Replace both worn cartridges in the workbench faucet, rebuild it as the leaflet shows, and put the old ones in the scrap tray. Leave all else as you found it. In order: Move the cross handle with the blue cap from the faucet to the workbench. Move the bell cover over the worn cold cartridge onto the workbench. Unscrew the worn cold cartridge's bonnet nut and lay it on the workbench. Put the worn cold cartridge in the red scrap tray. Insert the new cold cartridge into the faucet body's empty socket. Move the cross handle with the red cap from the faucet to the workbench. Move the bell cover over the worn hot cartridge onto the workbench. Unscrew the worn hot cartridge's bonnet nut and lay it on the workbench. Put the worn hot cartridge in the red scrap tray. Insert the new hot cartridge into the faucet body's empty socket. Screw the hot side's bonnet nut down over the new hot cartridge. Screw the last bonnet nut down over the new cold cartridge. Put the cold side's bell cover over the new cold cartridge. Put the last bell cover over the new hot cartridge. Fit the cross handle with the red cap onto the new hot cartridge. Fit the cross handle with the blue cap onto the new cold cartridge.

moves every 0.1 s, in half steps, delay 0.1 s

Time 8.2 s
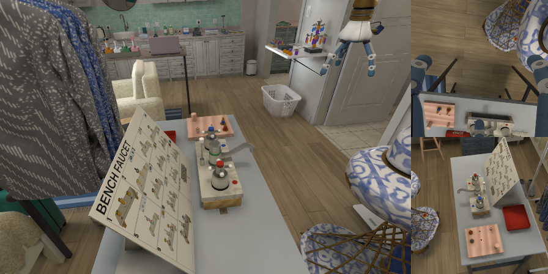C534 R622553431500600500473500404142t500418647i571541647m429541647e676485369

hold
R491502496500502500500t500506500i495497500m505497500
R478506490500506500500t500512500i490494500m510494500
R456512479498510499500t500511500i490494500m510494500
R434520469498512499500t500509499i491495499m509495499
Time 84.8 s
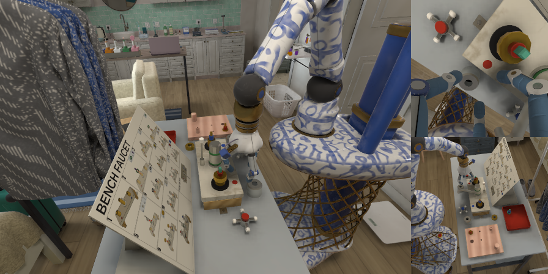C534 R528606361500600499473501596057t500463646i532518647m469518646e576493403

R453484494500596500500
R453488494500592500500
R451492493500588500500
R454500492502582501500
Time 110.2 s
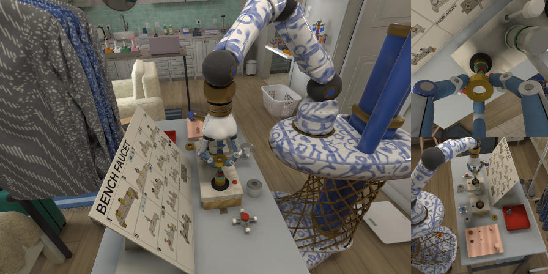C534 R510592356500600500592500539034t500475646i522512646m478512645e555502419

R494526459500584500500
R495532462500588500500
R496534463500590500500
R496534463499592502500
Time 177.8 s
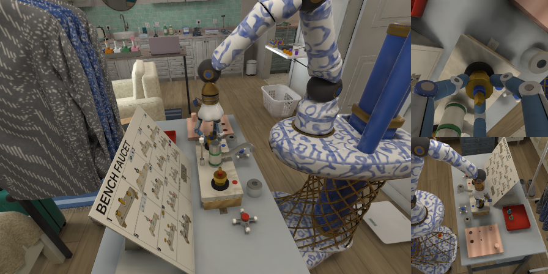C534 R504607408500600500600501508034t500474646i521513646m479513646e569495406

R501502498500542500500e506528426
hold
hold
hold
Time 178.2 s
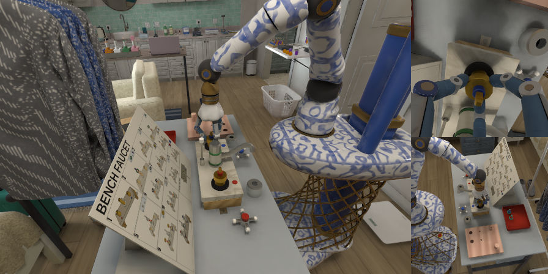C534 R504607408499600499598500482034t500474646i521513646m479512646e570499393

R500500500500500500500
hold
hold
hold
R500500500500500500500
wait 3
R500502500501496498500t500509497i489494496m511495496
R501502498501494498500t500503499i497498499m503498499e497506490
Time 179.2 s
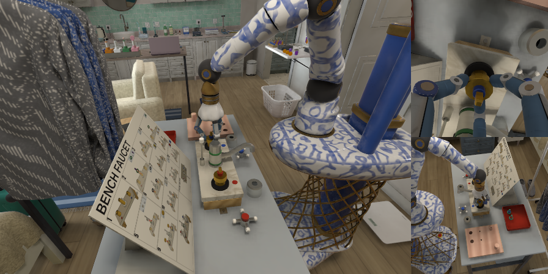C534 R504607408499600500598501483034t500474646i521513646m479513646e570499393

R501502498500494500500t500499500i501500500m499500500e499504492
R501502498500492500500t500498500i501500500m499501500
R500502500500486500500t500498500i501501500m498501500
R498500499500476500500t500498500i502501500
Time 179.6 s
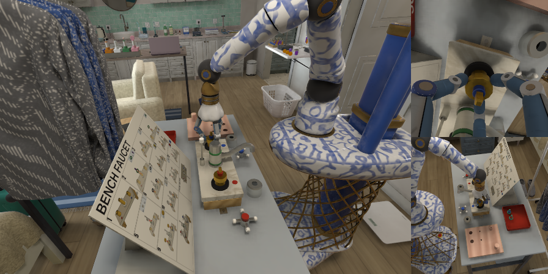C534 R504607408500600500599500487037t500472647i523514646m477513646e570500392

R498498499500444500500t500495500i505503500m496503500
R500498500500412500500t500496500i506503500m496503500
R499498502500398500500i505502500m496502500
R500498500498394499500i502500500
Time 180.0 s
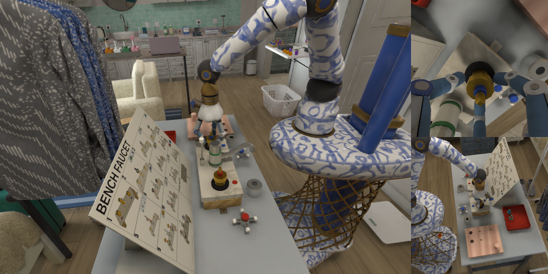C534 R504607407500600500593500537048t500468647i528517646m474516646e570498396

R500500500498394499500
R500500500499394502500
R500500500499396502500
R500498500499394502500
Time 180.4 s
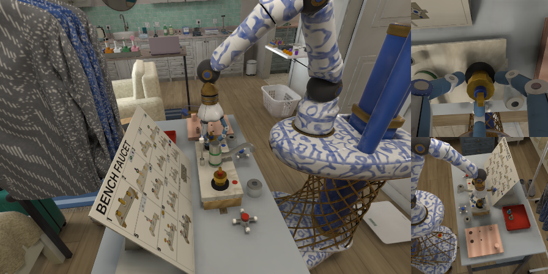C534 R504607407500600500538500593050t500467647i529517646m472516646e569496403

R499498502500394500500
R502500501500394500500
R500500500498396499500
R500500500498396499500
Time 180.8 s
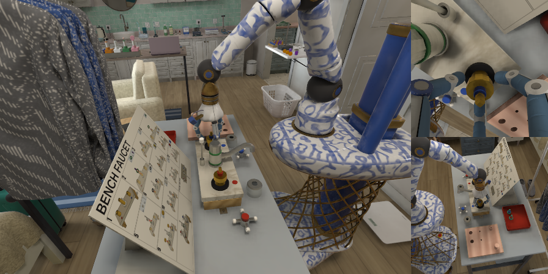C534 R504607407500600500459500591050t500467647i529517646m472516646e568495408

R500500500500396500500
R500498500499394502500
R500498500499394502500
R500500500500394500500
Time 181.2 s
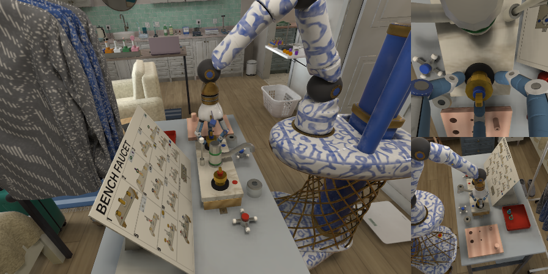C534 R504607407500600500406500534050t500467647i529517646m472516646e568494413

R500500500500394500500
R500500500500396500500
R502500501500396500500
R500500500500396500500
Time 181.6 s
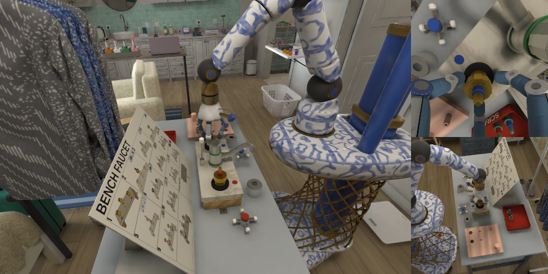C534 R504607407500600500406500465050t500467647i529517646m472516646e567494418

R500500500500394500500
R500500500500394500500
R500500500500394500500
R500498500500396500500
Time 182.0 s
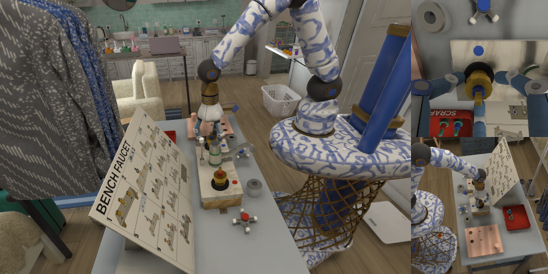C534 R504607407500600500470500405050t500467647i529517646m472516646e566494422

R500498500500396500500e498502513
R500500500500394500500
R500500500500394500500
R502500501500396500500
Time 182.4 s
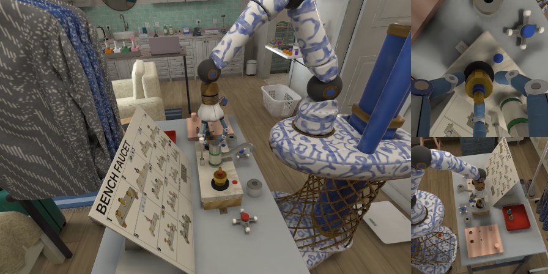C534 R504607407500600500547500412050t500467647i529517646m472516646e566494426

R500500500500394500500
R500500500500394500500
R500500500500394500500
R502500501500398500500
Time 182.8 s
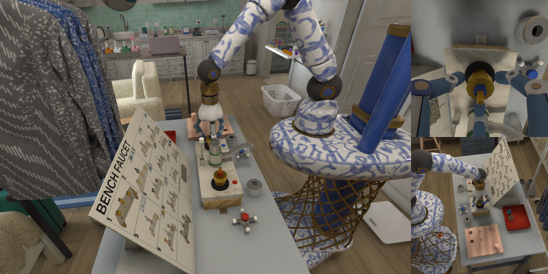C534 R504607407500600500596500473050t500467647i529517646m472516646e565495431

R500500500500408500500
R500500500498420499500e488514545
R500500500498432499500t500504500i497499500m503498500e481526572
R499498502500460500500t500505500i492496500m504498500
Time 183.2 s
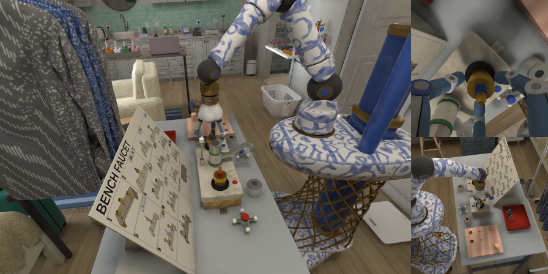C534 R504607407500600500592500539049t500467647i529517646m472516646e563497438

R500498500500484500500t500505500i492495500
Rt500505500i496498500m504498500
Rt500505500i501500500m504498500
hold
